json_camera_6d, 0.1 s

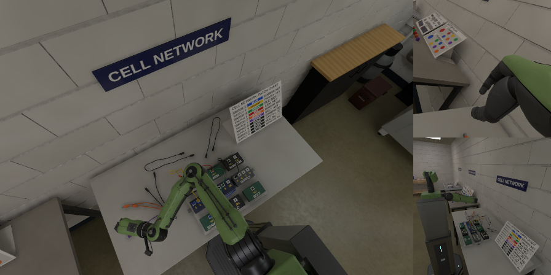R -394 427 925, -50 28 82, -84 -37 -39, 16, tips 15 24 125, 15 68 126, 6 43 74, -10 40 66. Base. Camera 2116, 2 -42 -91
{"arm": {"position": [-0.394, 0.427, 0.925], "rotation": [-0.191, 0.885, -0.425, -0.843, -0.369, -0.391], "gripper": 0.016, "thumb": [0.015, 0.024, 0.125], "index": [0.015, 0.068, 0.126], "middle": [0.006, 0.043, 0.074], "ring": [-0.010, 0.040, 0.066]}, "base": [0.000, 0.000, 0.000]}

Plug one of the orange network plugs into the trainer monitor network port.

{"arm": {"position": [-0.393, 0.429, 0.930], "rotation": [-0.190, 0.885, -0.426, -0.843, -0.370, -0.391], "gripper": 0.016, "thumb": [0.015, 0.024, 0.125], "index": [0.015, 0.068, 0.126], "middle": [0.006, 0.043, 0.074], "ring": [-0.010, 0.041, 0.065]}, "base": [0.000, 0.000, 0.000]}
